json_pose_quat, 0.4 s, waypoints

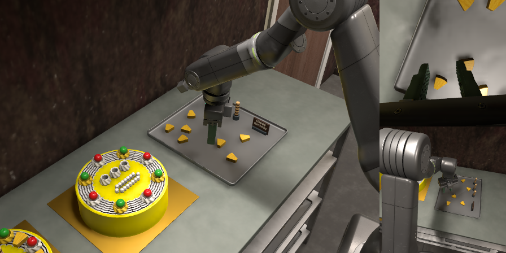R 573 -152 78, 0 0 -100, 40 -92 0, 37. Base. Camera 206 617 813, 38 -67 -64, -85 -52 3
{"arm": {"position": [0.573, -0.152, 0.078], "rotation": [0.002, -0.979, -0.205, 0.000], "gripper": 0.037}, "base": [0.000, 0.000, 0.000]}

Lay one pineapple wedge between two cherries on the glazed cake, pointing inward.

{"arm": {"position": [0.567, -0.203, 0.048], "rotation": [0.003, -0.995, -0.102, 0.001]}}
